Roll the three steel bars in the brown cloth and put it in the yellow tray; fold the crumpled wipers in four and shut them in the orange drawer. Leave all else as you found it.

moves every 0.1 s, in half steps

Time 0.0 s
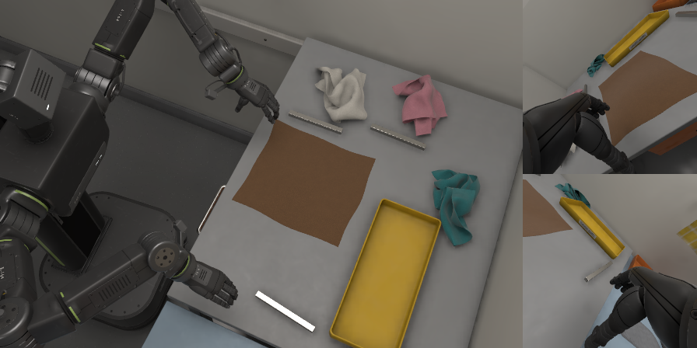C562 R472802341500600500595500468080t513490603i518589604m503590605r489590602l476588586e386755306 L495802456500600500405500533080t513510603i518411604m503410605r489410602l476412586e429749525

R498498500 L498498500
E503490
E510466
E518438
E523420
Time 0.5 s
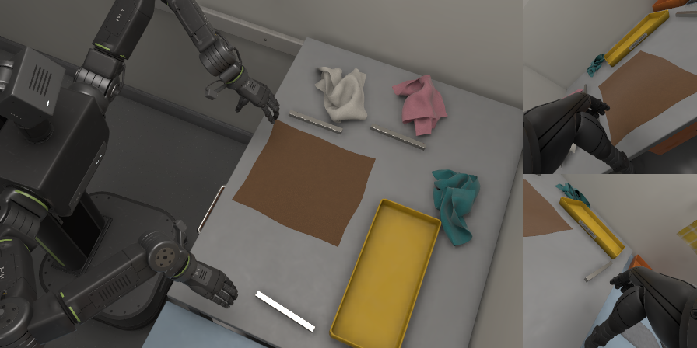C562 R472802341500600500595500468080t513490603i518589604m503590605r489590602l476588586e386755306 L495802456500600500405500533080t513510603i518411604m503410605r489410602l476412586e429748525

E522425
E515449
hold
hold
hold
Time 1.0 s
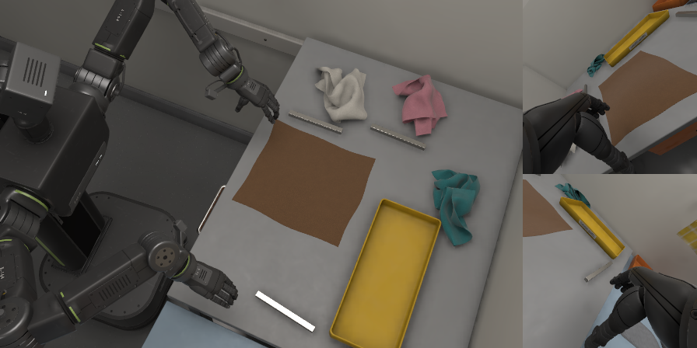C562 R472802341500600500595500468080t513490603i518589604m503590605r489590602l476588586e386755306 L495802456500600500405500533080t513510603i518411604m503410605r489410602l476412586e429748525

hold
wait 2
B501501500
B506504498
R498500500 B516511496
B527519493
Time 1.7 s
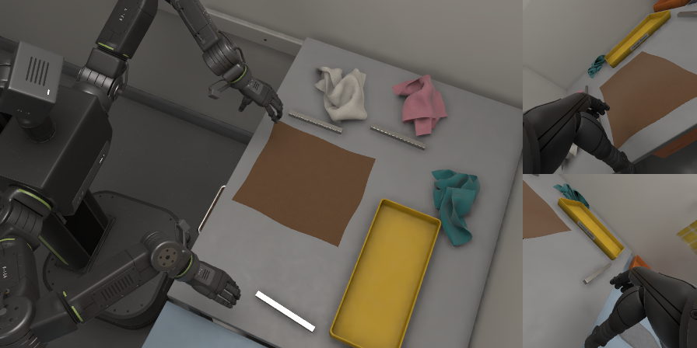C562 R475801341500600500594500467080t513490603i518589604m503590605r489590602l476588586e389755307 L499801456500600500406500533080t513510603i518411604m503410605r489410602l476412586e433748526

B537526491
B545531489
B551535488
B554537487
B554538487
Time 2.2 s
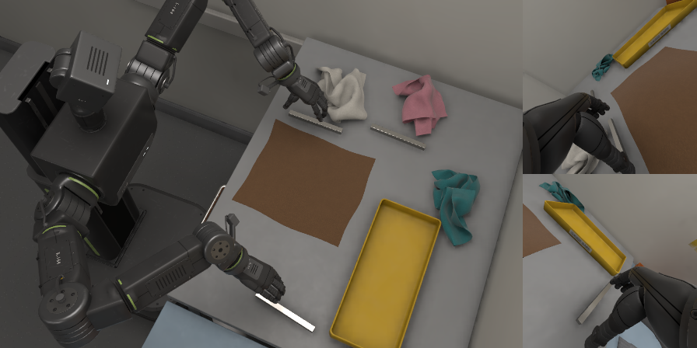C562 R501802344500600500593500463080t513490603i518589604m503590605r489590602l476588586e411755313 L530802458500600500407500537080t513510603i518411604m503410605r489410602l476412586e464748530

B553537487
B549534488
B543530489
B535524491
B525517494
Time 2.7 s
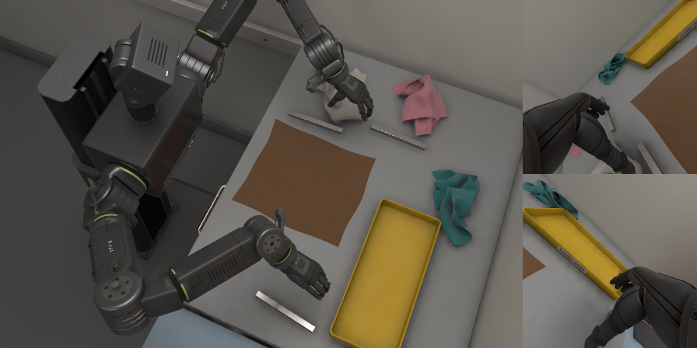C562 R525802346500600500591500459080t513490603i518589604m503590605r489590602l476588586e434755319 L557802459500600500409500541080t513510603i518411604m503410605r489410602l476412586e496749534

B514509497
hold
hold
hold
hold
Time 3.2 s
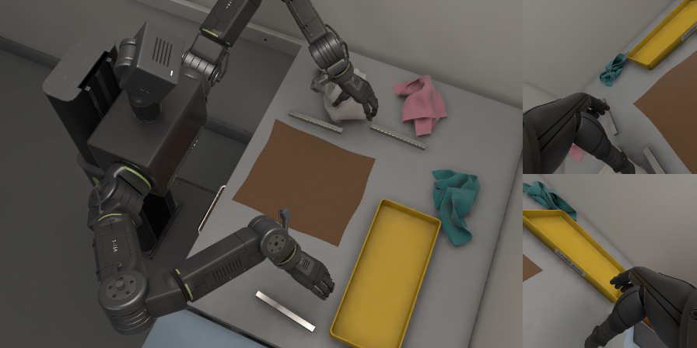C562 R526801346500600500591500459080t513490603i518589604m503590605r489590602l476588586e437755319 L559801459500600500409500541080t513510603i518411604m503410605r489410602l476412586e500749534

hold
E495507
R496498500 E482527
E468548
E463556
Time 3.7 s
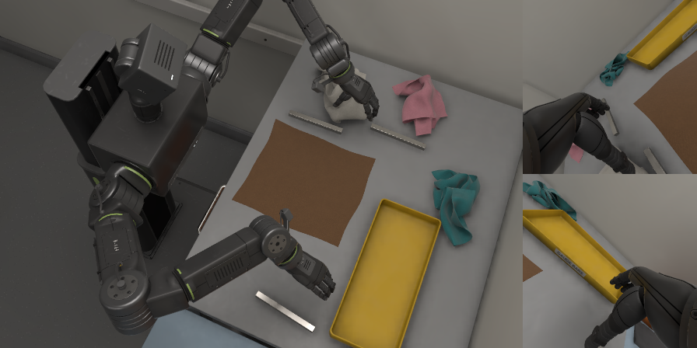C562 R526802346500600500591500459080t513490603i518589604m503590605r489590602l476588586e438755319 L559801459500600500409500541080t513510603i518411604m503410605r489410602l476412586e500749534

E472543
hold
hold
hold
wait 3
B500499500
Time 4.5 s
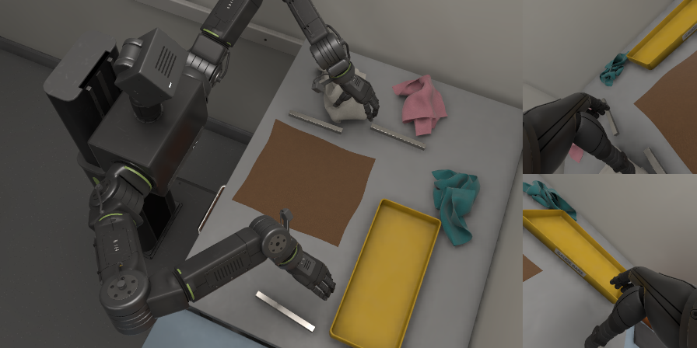C562 R526802346500600500591500459080t513490603i518589604m503590605r489590602l476588586e438755319 L559802459500600500409500541080t513510603i518411604m503410605r489410602l476412586e500748534

B499490500
B498475501
B496461502
B496456501
B496459501
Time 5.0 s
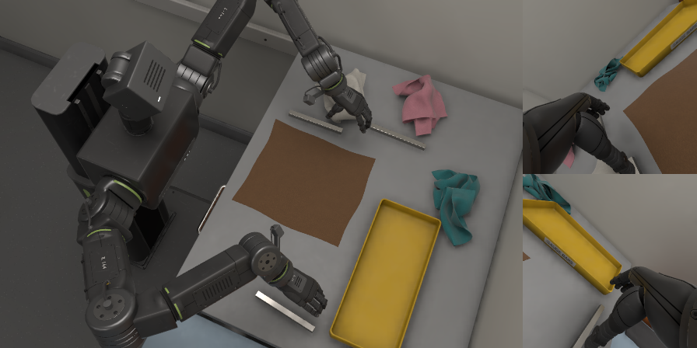C562 R520802334500600500591500459080t513490603i518589604m503590605r489590602l476588586e431755307 L552801447500600500409500541080t513510603i518411604m503410605r489410602l476412586e493748522

B497472501
hold
hold
hold
hold
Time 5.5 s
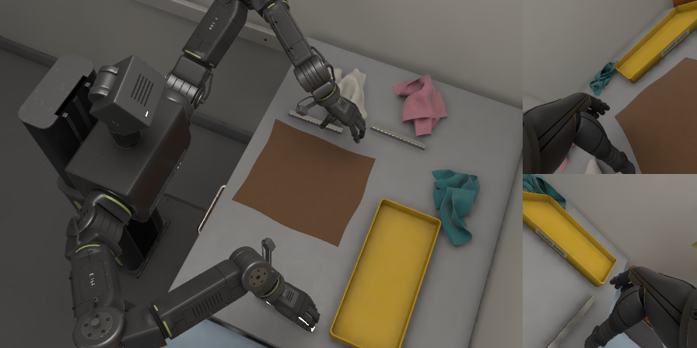C562 R517802330500600500592500460080t513490603i518589604m503590605r489590602l476588586e428755302 L550802442500600500409500540080t513510603i518411604m503410605r489410602l476412586e490749516

hold
hold
hold
hold
hold
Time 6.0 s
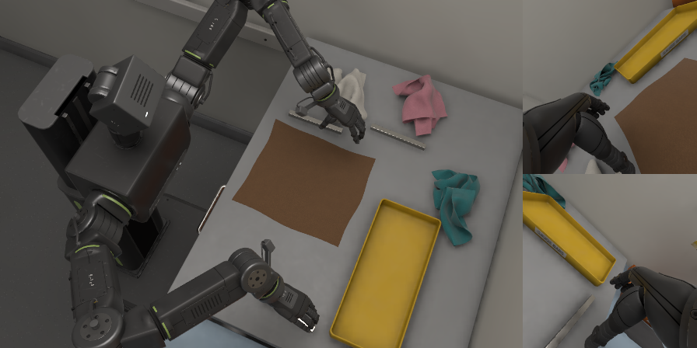C562 R517802329500600500591500460080t513490603i518589604m503590605r489590602l476588586e428755301 L549802442500600500409500541080t513510603i518411604m503410605r489410602l476412586e490748516

hold
hold
R498496500 L498496500
R498486500e502488500 L498486500e502486498
R498470500e502472500 L498470500e502470498
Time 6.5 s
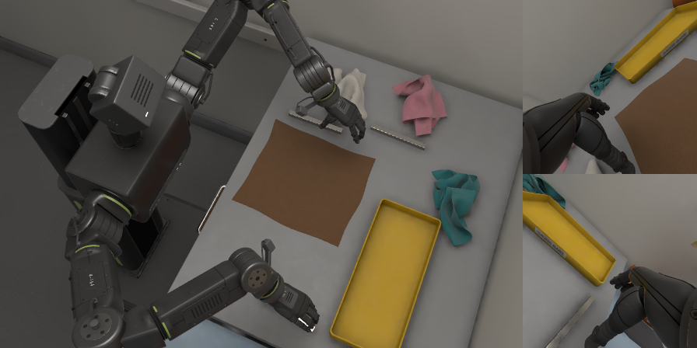C562 R517801329500600500591500460080t513490603i518589604m503590605r489590602l476588586e428755302 L549801442500600500409500541080t513510603i518411604m503410605r489410602l476412586e490748516

R498452500e502454500 L498450500e502452498
R496436501e500442502 L496434501e500442498
R498432500e500440502 L498432500e500438498
R498432500e500440502 L498432500e500440498
R498438500e502444502 L498440500e502442498
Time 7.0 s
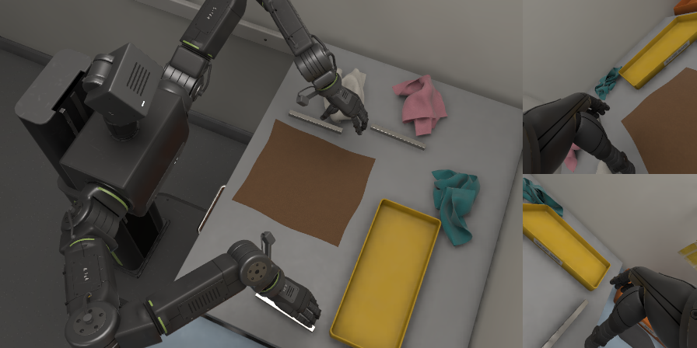C562 R517791329500600500592500460080t513490603i518589604m503590605r489590602l476588586e428744302 L549791442500600500409500541080t513510603i518411604m503410605r489410602l476412586e489738516

R498442498e502444500 L498442500e502442498
R498442498e502444500 L498444500e502442498
R498442498e502444500 L498442500e502442498
R498450500e502446500 L498448498e503444497
R498464500e504454499 L498462498e506454499
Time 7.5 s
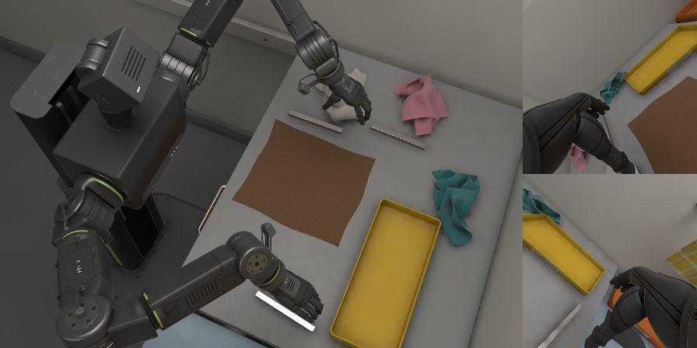C562 R517779329500600500591500460080t513490603i518589604m503590605r489590602l476588586e428733302 L549779442500600500409500541080t513510603i518411604m503410605r489410602l476412586e489727516

Le504470499
L496492501
hold
hold
hold
R497498503502500500500
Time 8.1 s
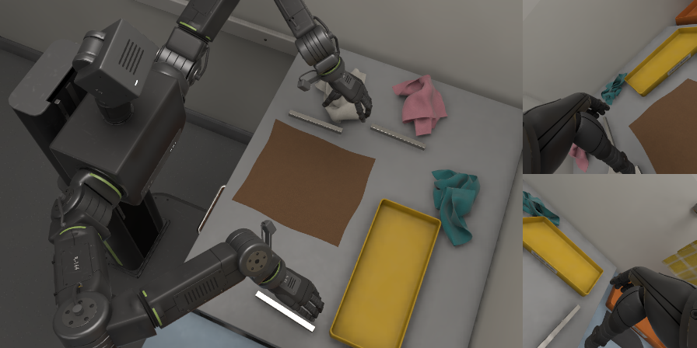C562 R517777329500600500591500460080t513490603i518589604m503590605r489590602l476588586e428730302 L549777442500600500409500541080t513510603i518411604m503410605r489410602l476412586e490724516

R494504511509500502500
R493512524519500504500
R492520541532502507500
R490526555545502511500
R487526572558504512500e509520494
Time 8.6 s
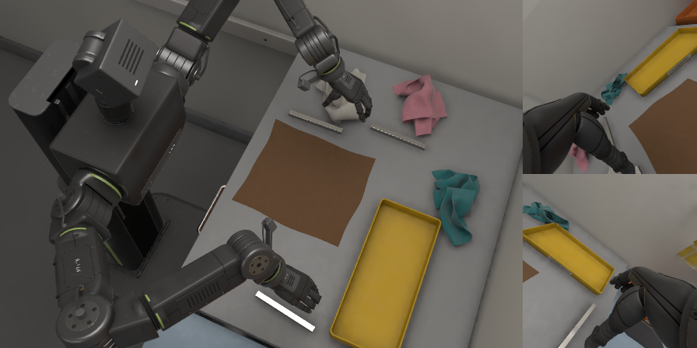C562 R516779334497599514591509460080t513490603i518589604m503590605r489590602l476588586e429732301 L549777442500600500409500541080t513510603i518411604m503410605r489410602l476412586e490724516

R484524587571508515500e509526492 L498498500
R483516600584512519500e509528492
R483504610597516522500e508536490
R488484613608522526500e508542488
R493464610619530529500e507550486
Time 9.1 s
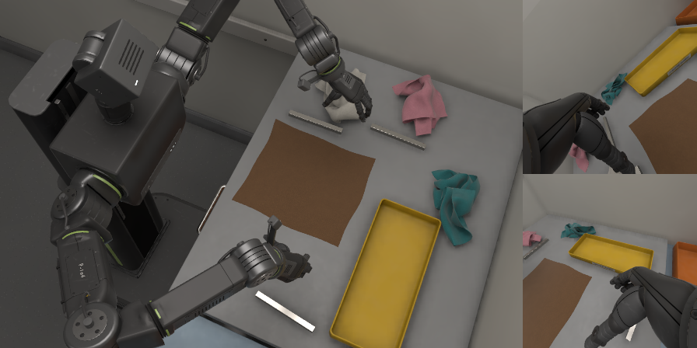C562 R513782355489576564585541467080t513490603i518589604m503590605r489590602l476588586e430737299 L549777442500600500409500541080t513510603i518411604m503410605r489410602l476412586e490724516

R503444600627538536500e507554486
R517426580634544543500e505556487
R534412552639552548500e503560487
R551408518643560555500e501564487
R567414479645566565500e499568488
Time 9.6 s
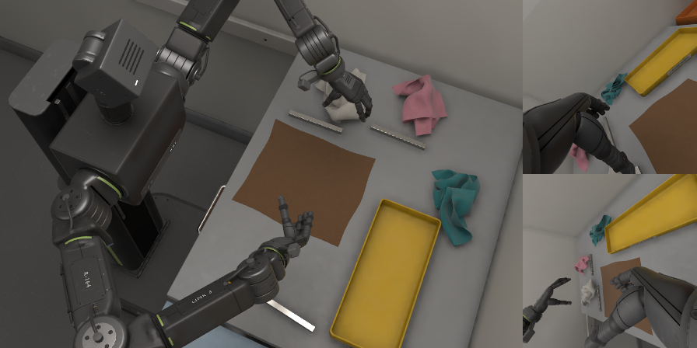C562 R519764372509488599559581505080t513490603i518589604m503590605r489590602l476588586e431747297 L549777442500600500409500541080t513510603i518411604m503410605r489410602l476412586e490724516

R579430442645570575500e498566490
R588458407645574583500e494568491
R592496378645576591500e488566492 Le502500498
R590536360641576600500e490562494
R583576355636574608500e493548495
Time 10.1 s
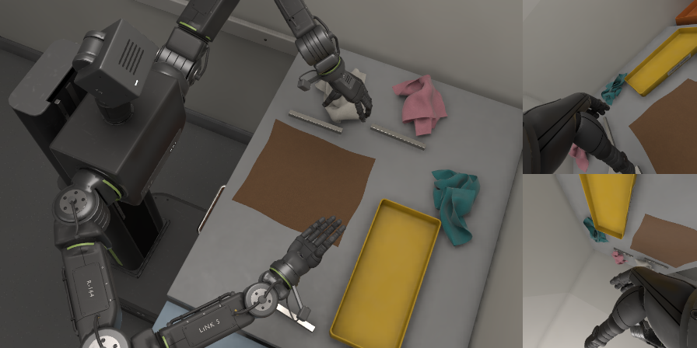C562 R536756354565439545530576558080t513490603i518589604m503590605r489590602l476588586e430759295 L549777442500600500409500541080t513510603i518411604m503410605r489410602l476412586e490724516

R573606363630574617500
R555628384623572625500
R531640409617570632500e520488508 Le502496498
R502642436609566634500e524474509 Le502496498
R473634459600562632500e529466512
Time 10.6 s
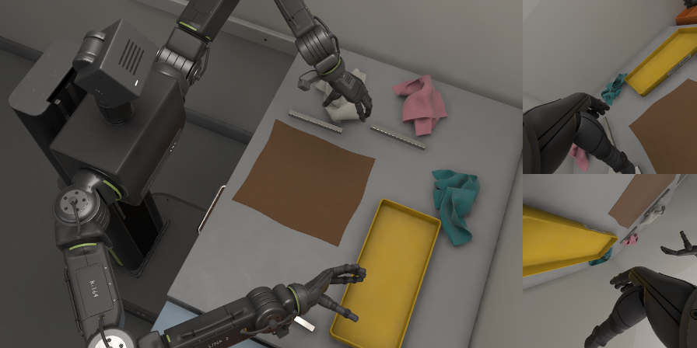C562 R548782329596506474523530593080t513490603i518589604m503590605r489590602l476588586e431761295 L549777442500600500409500541080t513510603i518411604m503410605r489410602l476412586e490723516

R446618477589556626500e521460510
R424592488577552620500e519456510
R411564497567544612500e519460510
R405538506561536603500e512460510
R407514514555530592500e512462510
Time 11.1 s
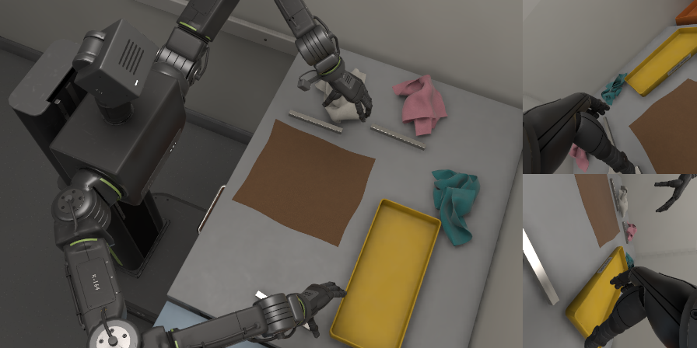C562 R532803326541588475544504589080t513490603i518589604m503590605r489590602l476588586e434754297 L549777442500600500409500541080t513510603i518411604m503410605r489410602l476412586e490723516

R412494519550524581500e508464509
R421480523544518570500e508468509
R431472523539512559500e510474508
R445468522533508548500e506480507
R457470518526506537500e508484507
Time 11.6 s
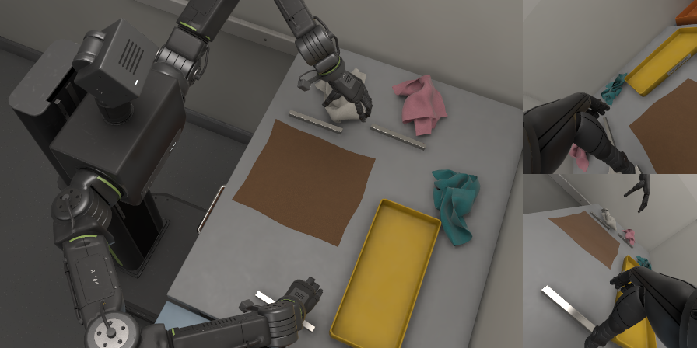C562 R516800331498600500553501585080t513490603i518589604m503590605r489590602l476588586e435747298 L549777442500600500409500541080t513510603i518411604m503410605r489410602l476412586e490723516

R468474513520504526500e505488505
R479484509512502518500
R489490504
hold
hold
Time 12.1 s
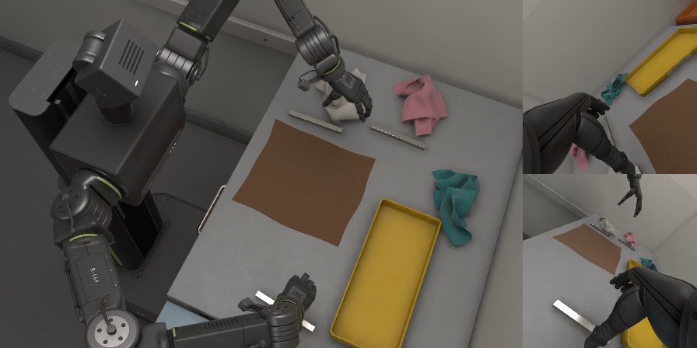C562 R513797333488599507554500584080t513490603i518589604m503590605r489590602l476588586e435746299 L549777442500600500409500541080t513510603i518411604m503410605r489410602l476412586e490723516

hold
hold
hold
R496498501
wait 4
L498498502
L502498510
L507496523500498500500
L510494539498494498500e485508517
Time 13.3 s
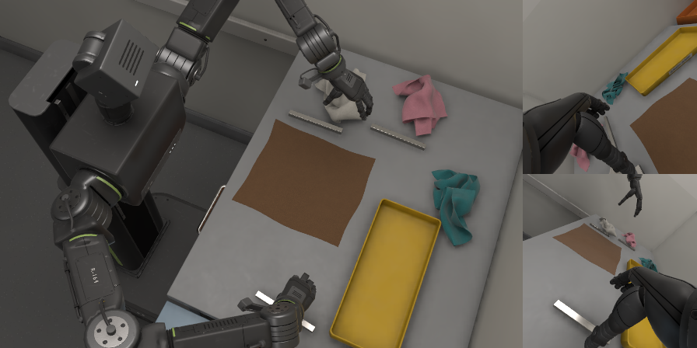C562 R513797333488599507554500584080t513490603i518589604m503590605r489590602l476588586e435746299 L550776443500600500408500540080t513510603i518411604m503410605r489410602l476412586e489724517

L516492556498492498500e477512525
L520492571496492499500e470518533
L520494584494492501500e466528540
L522500593492492502500e463538545
L519510596490494502500e463548545
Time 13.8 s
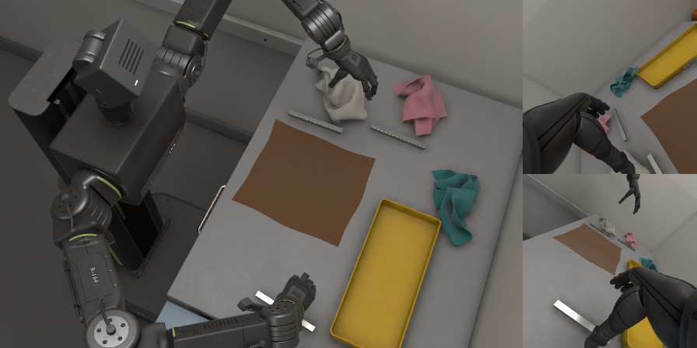C562 R513797333488599507554500584080t513490603i518589604m503590605r489590602l476588586e435746299 L554776458500600496406501535080t513510603i518411604m503410605r489410602l476412586e483729524

L519520596488496503500e465560546
L515532587485502505500
L514542573483508506500e481580537
L513554552483514506500e494588528
L514562528482522504500e506594519
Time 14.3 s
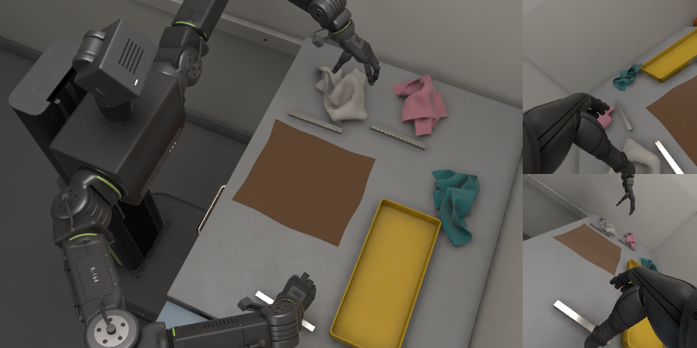C562 R513797333488599507554500584080t513490603i518589604m503590605r489590602l476588586e435746299 L558783473496599484408503538080t513510603i518411604m503410605r489410602l476412586e478743533

L514568499482528504500e523600509
L516566470484536501500e540592495
L517562445487542497500e553582482
Re503502503 L520552424490548494500e565570470
L519542410494552489500e574556462
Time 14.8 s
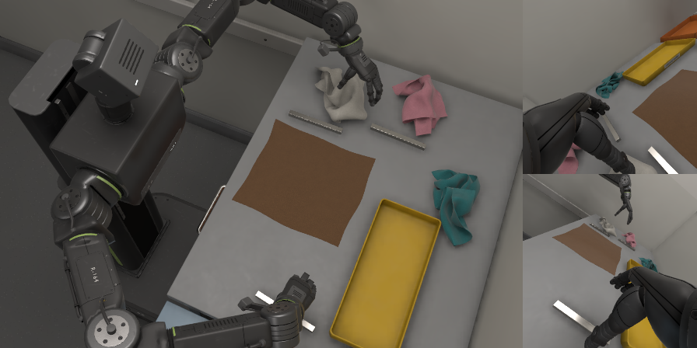C562 R513797333488599507554500584080t513490603i518589604m503590605r489590602l476588586e435746299 L561795465491597476421508560080t513510603i518411604m503410605r489410602l476412586e484760532

Re502498502 L522526401499556486500e577532450
Re502500502 L519514400506556480500e578508446
L520502404511554477500e576490445
Re500498502 L520490414515552474500e569472442
Re502500502 L521482428519548473500e561458444
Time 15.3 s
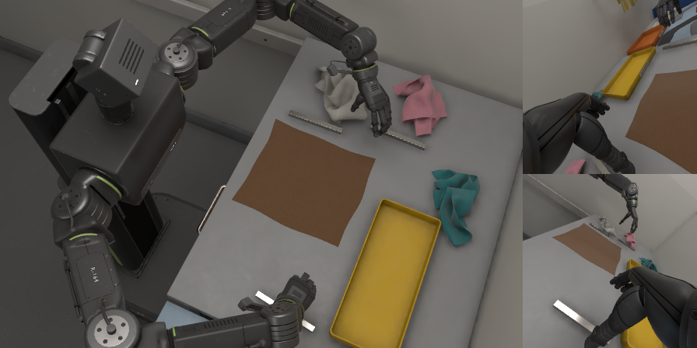C562 R513797333488599507554500584080t513490603i518589604m503590605r489590602l476588586e435745299 L566798447496599483450512585080t513510603i518411604m503410605r489410602l476412586e499762522

L522474442520544471500e550448448
L524468458522538471500e541442452
L524464470523532473500e530440459
L523464483521526475500e524442462
L521464491520522477500e518446468
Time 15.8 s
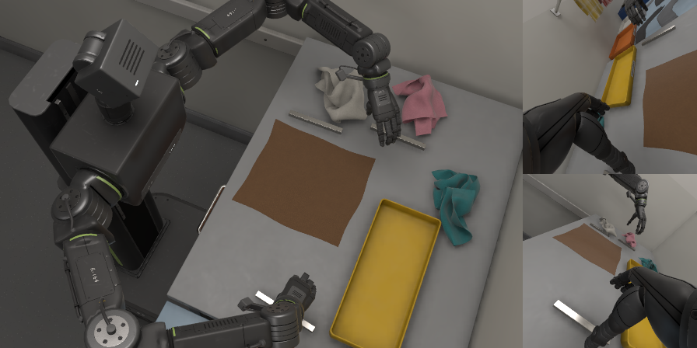C562 R513797333488599507554500584080t513490603i518589604m503590605r489590602l476588586e435745299 L572792440511599497473506596080t513510603i518411604m503410605r489410602l476412586e506752513

L518468498518516480500e509450476
L515472501515512484500e506462480
L509480502510508490500e505472485
L504486501
L500494502503502497500
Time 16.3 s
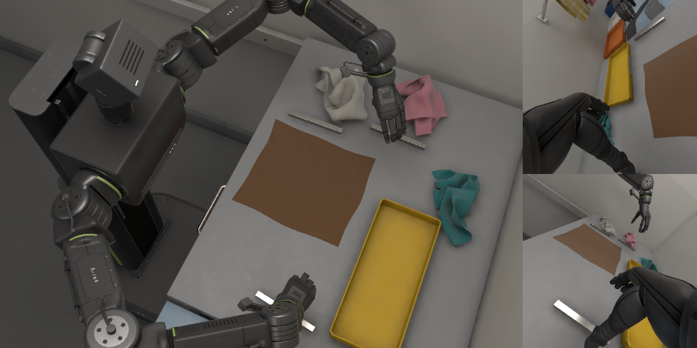C562 R513797333488599507554500584080t513490603i518589604m503590605r489590602l476588586e435745299 L575788440520598504481500598080t513510603i518411604m503410605r489410602l476412586e507745510

hold
L498498500
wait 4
L494498499
hold
hold
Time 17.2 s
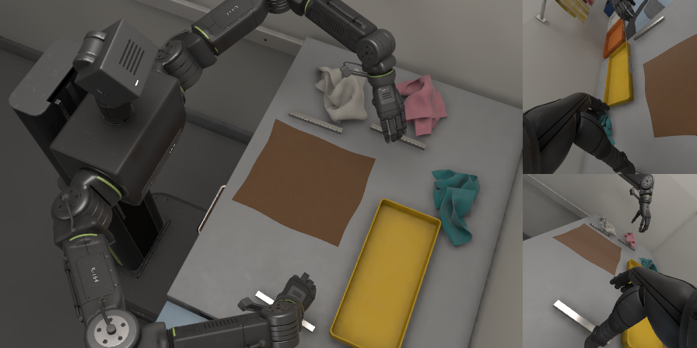C562 R513797333488599507554500584080t513490603i518589604m503590605r489590602l476588586e435745299 L574787440520598504481500598080t513510603i518411604m503410605r489410602l476412586e507744510

hold
L498498500
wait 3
Ri501500500r500493501l500499501
Rm501500500r500468497l501483506
Ri502500500m502500500r501447476l505456499
Rr502453458l506447476
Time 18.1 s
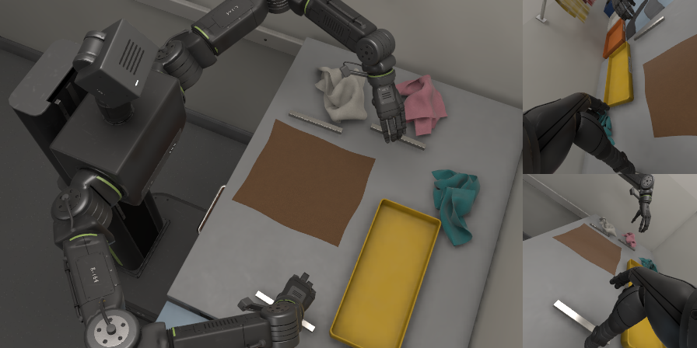C562 R513797333488599507554500584080t513490603i519589604m504590605r489571602l477579590e435745299 L574787440520598504481500598080t513510603i518411604m503410605r489410602l476412586e507744510

Rr502474460l504463460
Rr500495476
Rr500499493l500500484
Rr500500495l500501495
R498502500t500505501i500492501m500494500
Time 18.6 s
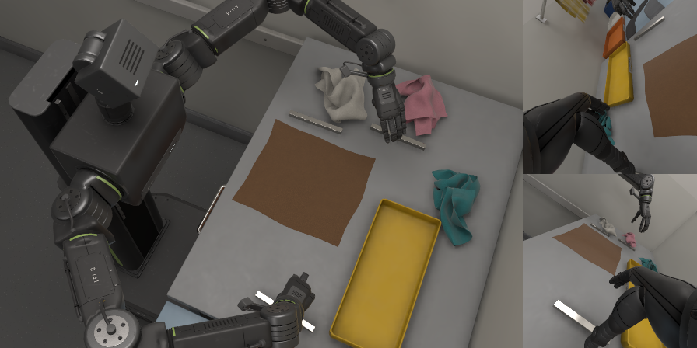C562 R513797333488599507554500584080t513489603i520589604m505590605r491533559l482533552e435745299 L574787440520598504481500598080t513510603i518411604m503410605r489410602l476412586e507744510

R498508500t500511501i500486501m500489500
R498516500t500511501i500486501m500488500
R498526498t500513500i500489500m500488500
R498532498t500512500i500489500m500488500
R500538498t500512500i500490500m500488500
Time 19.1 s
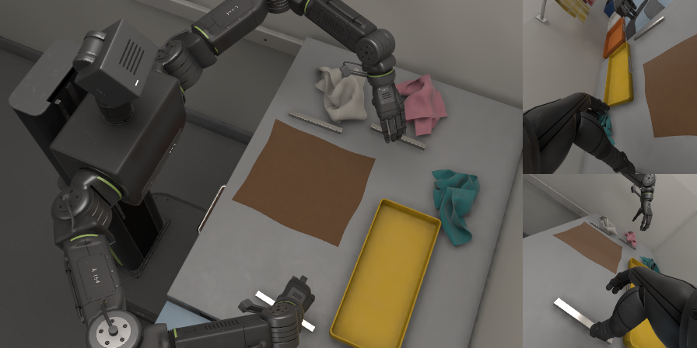C562 R513801333488599507554500584054t513505604i520571606m505573605r491533556l482533550e435747299 L574787440520598504481500598080t513510603i518411604m503410605r489410602l476412586e507744510

R500538500t500506500i500498500m500498500
R500540500t501521497i499491499m500491498r500501498l501500498
R498540500t500502500i500498500m500496500r500501500l501500500
R500540500t500507499i500495499m500495499l501500500
R500540500t499494501i501502500m500500501r500500501
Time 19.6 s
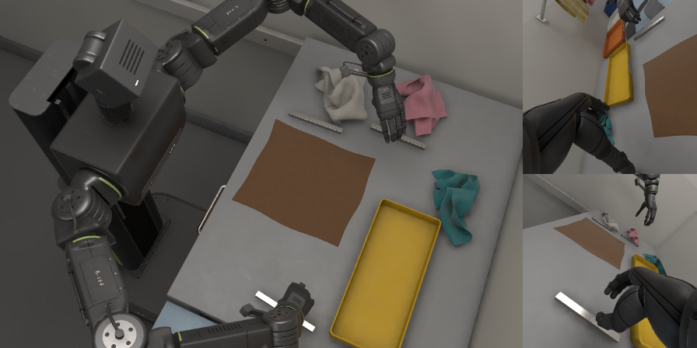C562 R513809333488599507554500584032t513518604i519562605m505563605r492534555l482533550e436751298 L574787440520598504481500598080t513510603i518411604m503410605r489410602l476412586e507744510

R500538498
R498536498
R498528498
R498520500
hold
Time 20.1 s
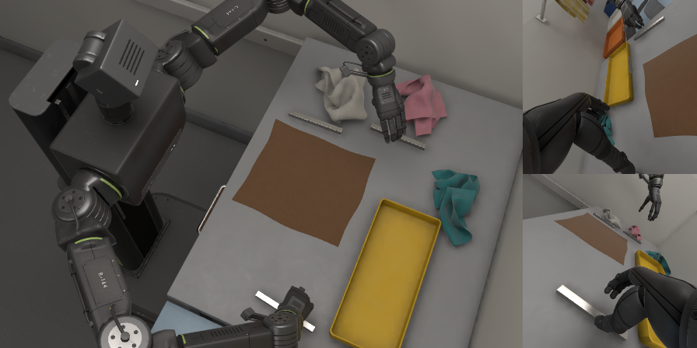C562 R514815332488599507554500584036t512515605i520564605m505564605r492534555l482533550e437754298 L574787440520598504481500598080t513510603i518411604m503410605r489410602l476412586e507744510

hold
hold
hold
R498508500e505498503
R496520501
R497536503
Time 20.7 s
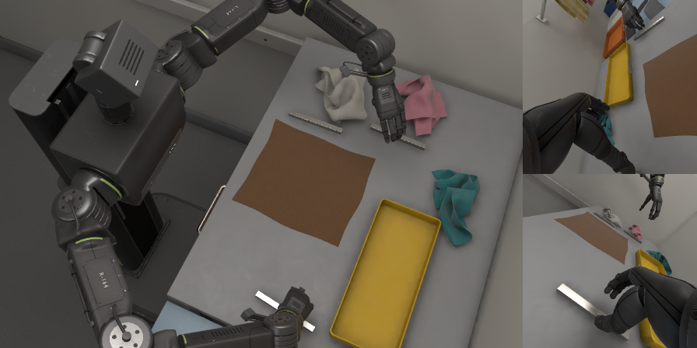C562 R514817333488599507554500584036t512515605i520564605m505564605r492534555l482533550e438754298 L574787440520598504481500598080t513510603i518411604m503410605r489410602l476412586e507744510

R495548503
R495546503
R494538501
R496528501502500498500
R496522501
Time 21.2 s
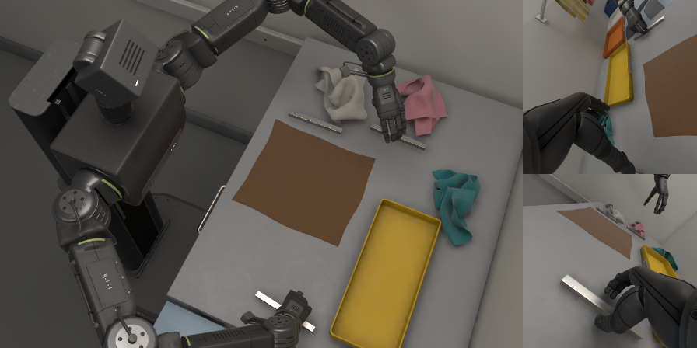C562 R513825333488599507554500584036t512515605i520564605m505564605r492534555l482533550e439758299 L574787440520598504481500598080t513510603i518411604m503410605r489410602l476412586e507744510

R498516500
R498512500
hold
hold
hold
R498502498t500503500i500498500m500498501
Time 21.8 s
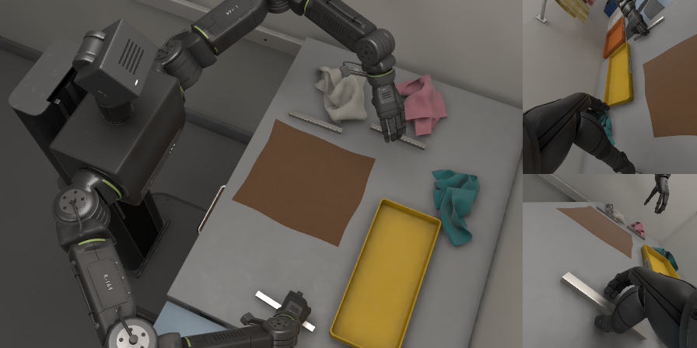C562 R513827333489599508554499584035t512515605i520564605m505563605r492534555l482533550e439760299 L574787440520598504481500598080t513510603i518411604m503410605r489410602l476412586e507744510

R498498498t500506500i500495500m500496501
hold
Rt500505500i500495500m500495500
Rt500504500i500496500m500495500
Rt500504500i500496500m500495500
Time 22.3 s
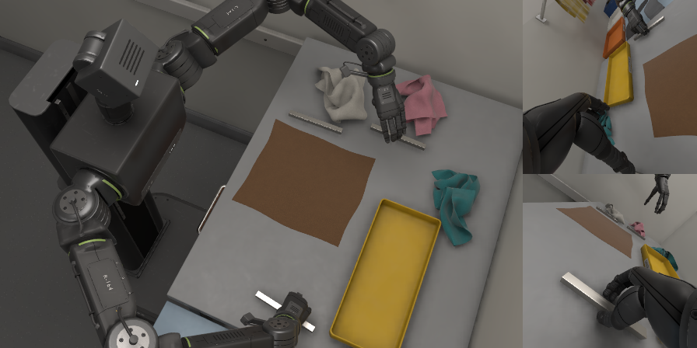C562 R513827333489599508554499584022t513522605i520557605m506558605r492534555l482533550e439760298 L574787440520598504481500598080t513510603i518411604m503410605r489410602l476412586e507744510

Rt500504500i500495500m500495500
Rt500504500i500495500m500495500
Rt500504500i500495500m500495500
Rt500505500i500495500m500495500
Rt500499500i500495500m500495500
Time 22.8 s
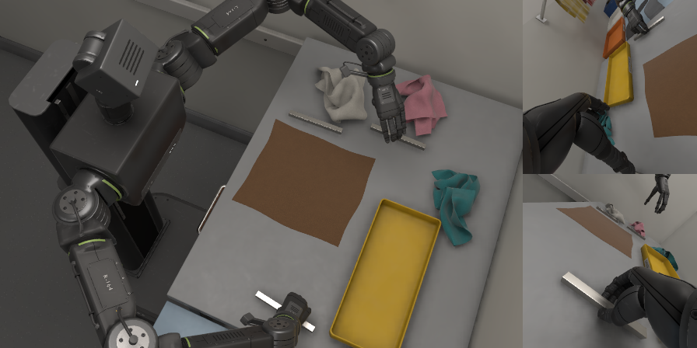C562 R513827333489599508554499584012t513526605i520551606m506551605r492534555l482533550e439760298 L574787440520598504481500598080t513510603i518411604m503410605r489410602l476412586e507744510

Ri500498500m500495500
Rt501511496i499496498m499496498
Rt503530487i497488495m499490494r500500498l500500498
Rt506543474i496481490m498483489
Rt507544472i496479489m499481488r500500497
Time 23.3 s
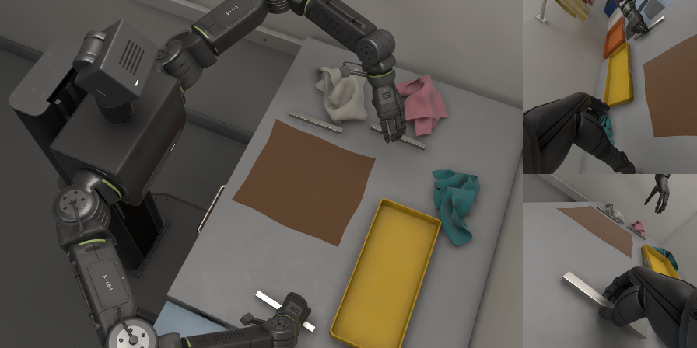C562 R513827333489599508554499584008t513529604i520549605m506549605r492534554l482533549e439760298 L574787440520598504481500598080t513510603i518411604m503410605r489410602l476412586e507744510

Ri496478489m498480488l500500498
Rt507541473r500500498
Rt507541472r500500498l501500498
Rr500500498l501501498
R496498501
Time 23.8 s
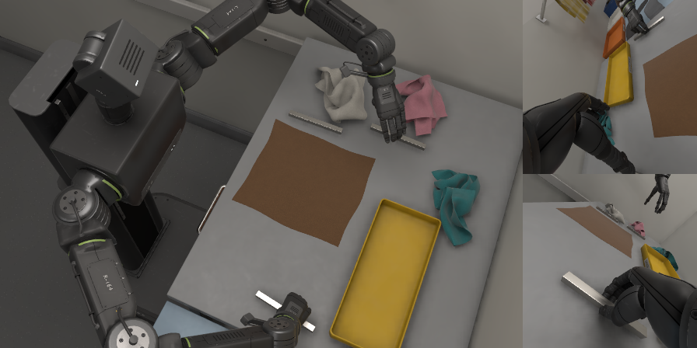C562 R513827333489599508554499584007t513529604i520549605m506549605r492534551l483534546e439760298 L574787440520598504481500598080t513510603i518411604m503410605r489410602l476412586e507744510

R496492501i495478488r500500498l500500498
R498486500
R498474500e502484502
R498464500m498479487r500501498l500501498
R495454505500504500500
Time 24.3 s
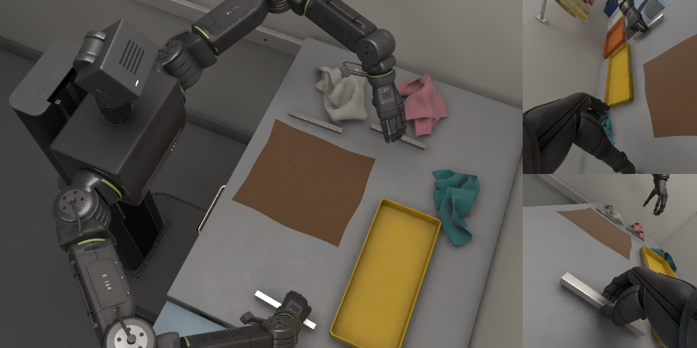C562 R513824333489599508554499584007t513529604i521549605m506549605r492534549l482534544e438758298 L574787440520598504481500598080t513510603i518411604m503410605r489410602l476412586e507744510

R492442510500510500500
R487430517500520500500
R485420524500528500500e468450493
R485426524500530500500t507541473r500501499e468450495
R486440521500526500500e475458497
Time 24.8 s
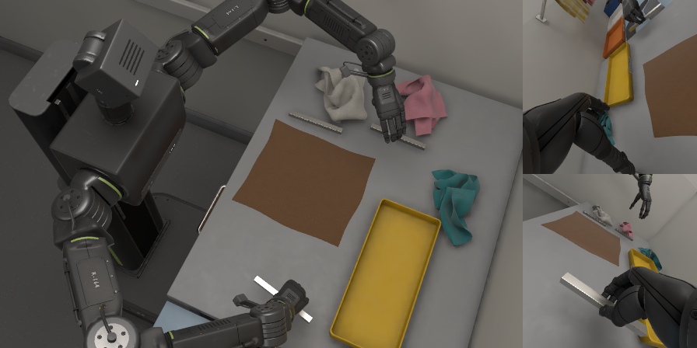C562 R511811337490599509565500576007t513529604i521549605m505549605r492535547l482535543e433750297 L574787440520598504481500598080t513510603i518411604m503410605r489410602l476412586e507744510

R490462512e485476499
Re496488501
R497492503
hold
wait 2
B501504500
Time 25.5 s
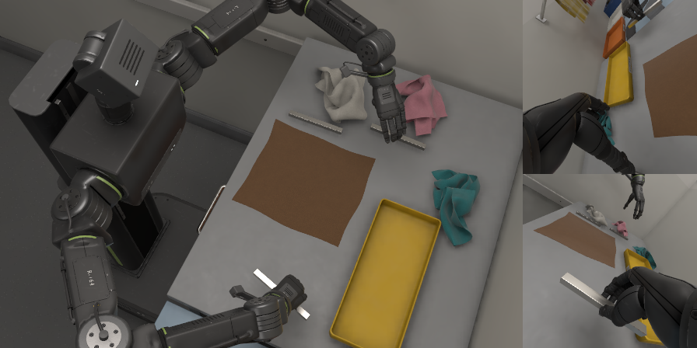C562 R510807338490599510569500572007t513529604i521549605m505549605r492535547l482535543e431747297 L574787440520598504481500598080t513510603i518411604m503410605r489410602l476412586e507744510

B502516500
B504532499
B505543499
B506545499
B505538500
